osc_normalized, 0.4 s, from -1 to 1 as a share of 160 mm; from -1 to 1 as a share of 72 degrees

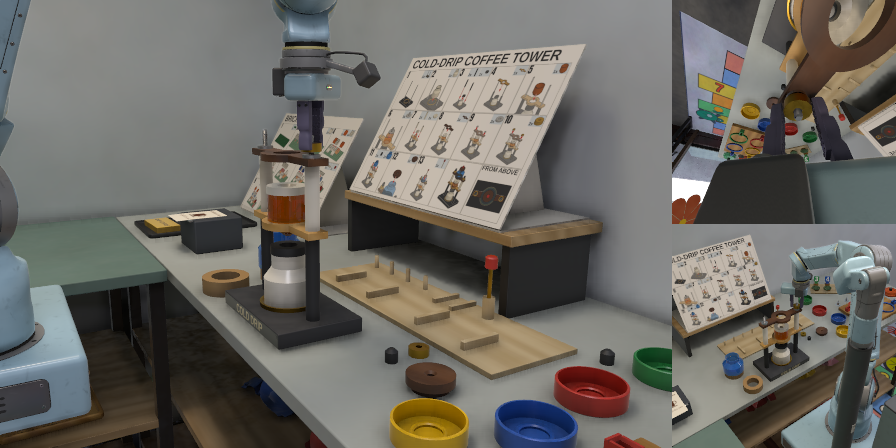R 477 -115 1084, 0 0 -100, 76 65 0, 28. Camera 115 -840 1146, 48 85 -21, 87 -49 0

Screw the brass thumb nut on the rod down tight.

[-0.017, 0.061, -0.001, 0.001, 0.000, -0.599, 0.47]
